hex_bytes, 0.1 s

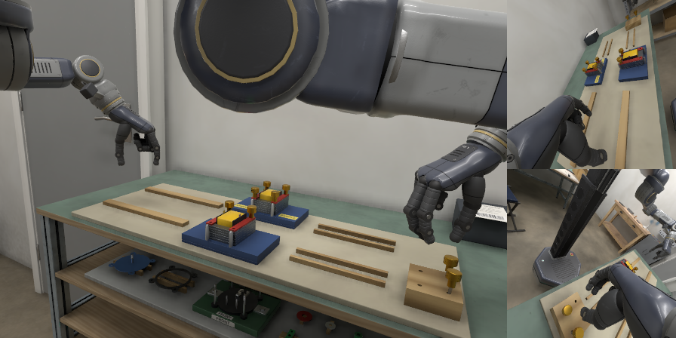R 292 196 462, -1 100 -1, -100 -1 -5, 30, tips 15 24 125, 23 69 125, 6 69 125, -10 40 66, -21 39 60. L -282 184 821, 0 100 0, -98 0 -21, 46, tips 15 -5 125, 15 -88 126, 7 -43 74, -10 -40 66, -22 -39 60. Base. Camera 329, 1 23 97, 100 -4 0

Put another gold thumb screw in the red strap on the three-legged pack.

83A7C580F80A7FA77BB01800800800800800800800800800800800800800800800800800800800800800872800800800800800800800800800800800800800800800800800800
